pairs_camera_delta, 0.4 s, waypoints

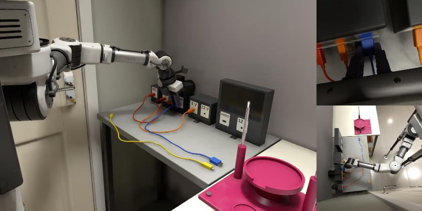R 80 -10 1136, 28 76 58, 65 29 -70, 20. Base. Camera 443, 2 -94 -35

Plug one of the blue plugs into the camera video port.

position x=+0 y=+0 z=-1 rotation rx=-0.1 ry=+0.0 rz=+0.0 grip=+13
